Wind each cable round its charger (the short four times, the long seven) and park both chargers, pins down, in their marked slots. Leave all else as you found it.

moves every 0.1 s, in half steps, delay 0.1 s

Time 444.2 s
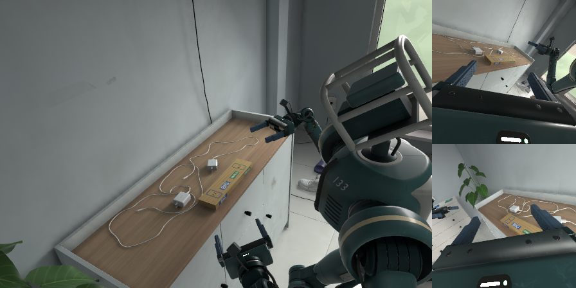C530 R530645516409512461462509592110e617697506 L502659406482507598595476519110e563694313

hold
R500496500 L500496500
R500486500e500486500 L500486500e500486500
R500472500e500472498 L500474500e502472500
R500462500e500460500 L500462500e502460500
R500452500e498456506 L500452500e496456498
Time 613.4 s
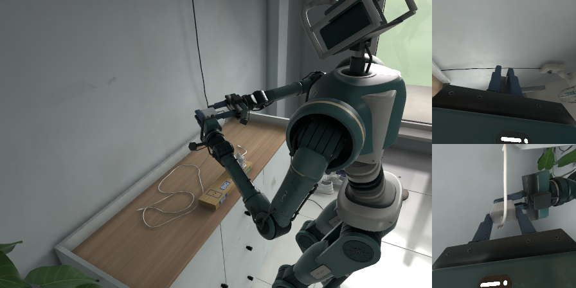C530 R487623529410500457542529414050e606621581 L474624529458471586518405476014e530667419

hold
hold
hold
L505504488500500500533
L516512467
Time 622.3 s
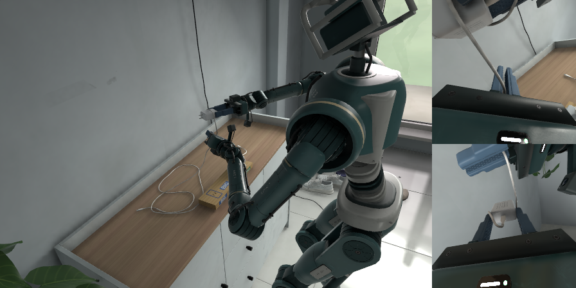C530 R487623529410500456543480412050e606621581 L482651535456500590570563534007e510656411

R500498500401498452500 L500490500
R500498502399500452500 L500490500
R500500500399500450500 L500490500
R500500498397500450500 L500488498
R500498500399500450500 L496488498
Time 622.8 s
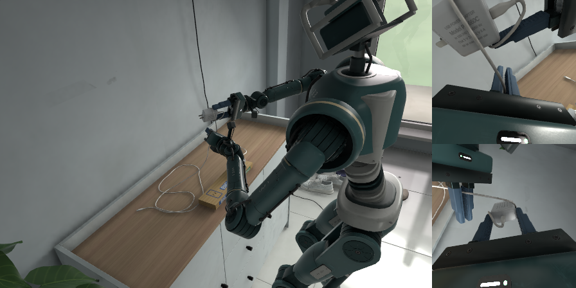C530 R487623529410500456514405473050e605619582 L482648535456500590570563534007e508655411

R502498500399500450500e492472506 L496488498
R500498502399504450500e498486504 L496488498
R500500500399506450500 L496490496
R500500500397506450500 L496492498
R500498500409504457500
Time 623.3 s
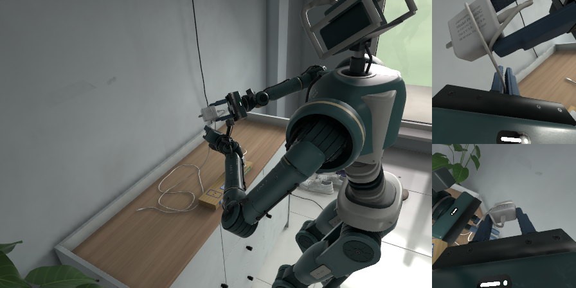C530 R487623529409501458471428563050e604615583 L481645534456500590570563534006e505653410

R500498500430498470500 L498498500
R500498498455496483500 L500500498500500500523
R500500500481498491500 L500500500
R500498500496500498500 L500500500
hold
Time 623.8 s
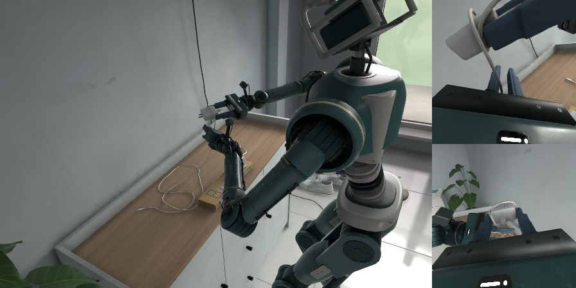C530 R487623529410500457459471586050e606621582 L480645534456500590570563534021e505652410

hold
hold
L505498488506500492515
L516496465513500475500
L529494438522500457500
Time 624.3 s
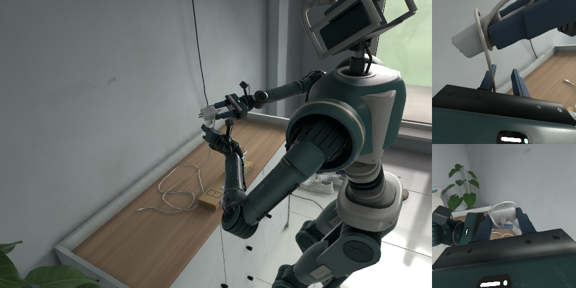C530 R487623529410500457459471586050e606621582 L481644533456500590573558536038e505653409

L539490414531502438500
L539488410538504426500
L530484424545506417500
L513480449551510415500e574528460
R500500500 L495476476555514415500e562528490
